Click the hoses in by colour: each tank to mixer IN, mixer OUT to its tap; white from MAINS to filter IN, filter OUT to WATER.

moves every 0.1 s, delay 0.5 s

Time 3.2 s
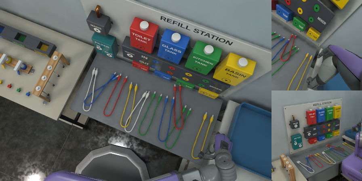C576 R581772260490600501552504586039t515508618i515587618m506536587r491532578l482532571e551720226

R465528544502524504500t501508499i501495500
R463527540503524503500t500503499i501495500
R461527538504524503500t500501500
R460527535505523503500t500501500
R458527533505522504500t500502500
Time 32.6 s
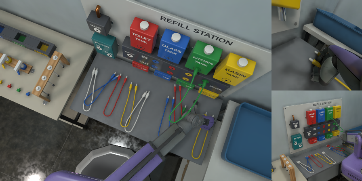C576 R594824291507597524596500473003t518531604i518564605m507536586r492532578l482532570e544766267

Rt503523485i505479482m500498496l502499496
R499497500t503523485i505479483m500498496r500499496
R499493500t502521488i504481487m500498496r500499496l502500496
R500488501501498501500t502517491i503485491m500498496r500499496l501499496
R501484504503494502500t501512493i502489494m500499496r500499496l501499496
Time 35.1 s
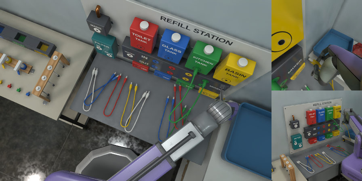C576 R590744299482588544593529480000t518537604i519559604m507533570r492528564l483531556e551697264

R492483503509503530500
R493484503509503529500
R496487505508502525500
R500491509506501520500
R503495511503500512500
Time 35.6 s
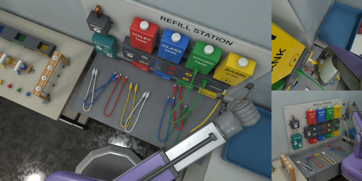C576 R583730301451562561565573478000t518537604i519559604m507533570r492528564l483531556e566685261

R504498511501500505500t503523481i506477480
R502499508t502520485i504480485m500499499r500500498l501500499
Rt502516489i504484489m500499498r500500497l501500498
Rt501511492i502488492m500499499
Rr499500499l500500501
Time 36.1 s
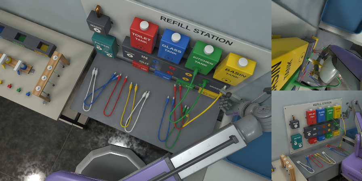C576 R581723305435533568533593486000t518537604i519559604m507533570r492528564l483531556e580686260

Ri502487492m500501501
hold
R499500501499501501500
R499501503496502502500
R499501506495503502500
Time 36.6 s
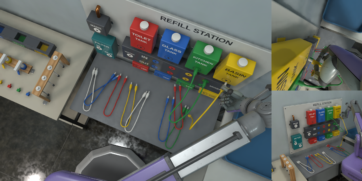C576 R582723307435532568532594486000t517537604i525559605m507532568r492528562l483531554e581686262

R500501508495504502500
R501500507498507501500
R503498504500511499500
R503496502501513498500
R504496503501513498500t504513491i503486491r500501500l501500502
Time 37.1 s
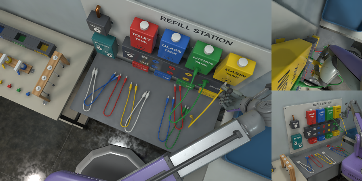C576 R582724308436534569530594482000t517536604i519560605m507532569r492528563l482531555e581686264

R505497506500511499500t505516489i504483489
R505498508498507500500t506519486i505481486
R505498511496504501500t506521484i505479484
R505499512496503501500t506524481i506477481
R504499511497503500500t505526479i507475477
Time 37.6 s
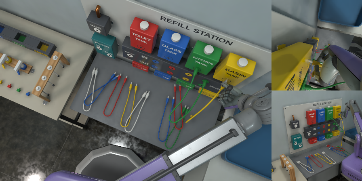C576 R583723311449535579527593476000t516536604i519560605m507532569r492528563l483531555e577685264

Ri506476479
R502500508
hold
R502502508
R502503508501499500500
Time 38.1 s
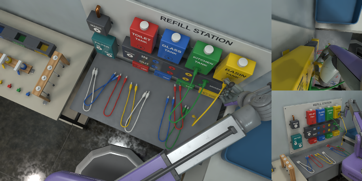C576 R586723313456538581524592469000t516536604i519558603m507532569r492529564l483531556e577683267

R502503506502497500500
R501503504502496500500
R500503502502495499500
R498502500503495499500
R498502499
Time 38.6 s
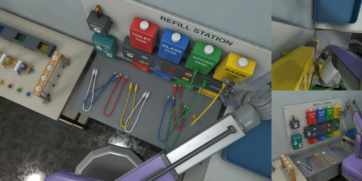C576 R586723313456538581524592469000t515537604i519559603m507532570r492529564l483531556e577683267

hold
hold
Rt504524481i505478482
Rt501511493i502490494r500500499
Rt500499500i500501500r500500499l500500499
